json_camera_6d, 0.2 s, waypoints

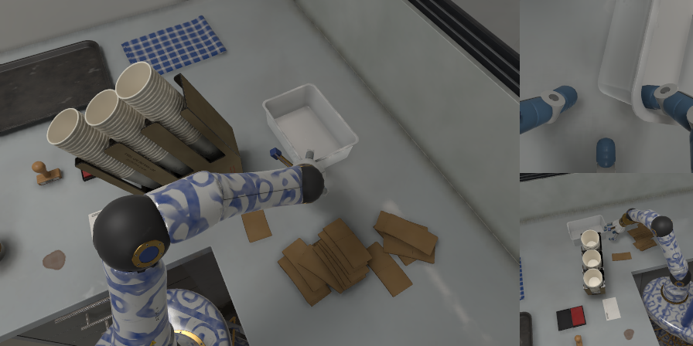R 121 5 897, 15 -6 99, 93 -34 -16, 56, tips 0 -36 146, 31 18 147, -31 17 147. Base. Camera 831, -3 -52 -86
{"arm": {"position": [0.121, 0.005, 0.897], "rotation": [-0.347, -0.938, -0.006, 0.926, -0.342, -0.159], "gripper": 0.056, "thumb": [0.000, -0.036, 0.146], "index": [0.031, 0.018, 0.147], "middle": [-0.031, 0.017, 0.147]}, "base": [0.000, 0.000, 0.000]}

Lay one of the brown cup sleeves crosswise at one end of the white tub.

{"arm": {"position": [0.118, 0.036, 0.879], "rotation": [-0.341, -0.940, 0.001, 0.928, -0.337, -0.156], "gripper": 0.056, "thumb": [0.000, -0.036, 0.146], "index": [0.031, 0.018, 0.147], "middle": [-0.031, 0.018, 0.147]}, "base": [0.000, 0.000, 0.000]}
